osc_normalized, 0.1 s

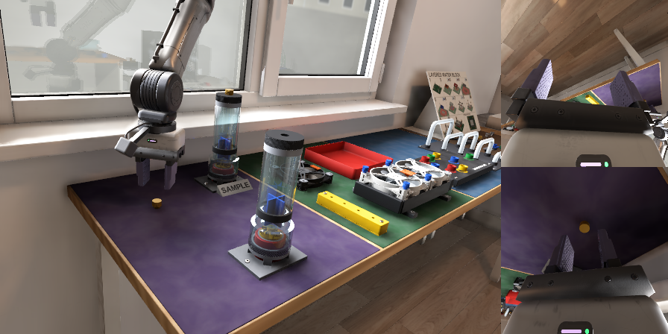R 109 -398 64, 0 1 -100, 0 -100 -1, 41. L 522 165 284, 0 0 -100, 0 -100 0, 94. Base. Camera 752 -178 360, -93 -6 -36, -10 99 10

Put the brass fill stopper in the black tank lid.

[0.000, 0.000, 0.000, 0.000, 0.000, 0.000, 0.12, 0.000, 0.000, 0.000, 0.000, 0.000, 0.000, -1.00, 0.000, 0.000, 0.000]
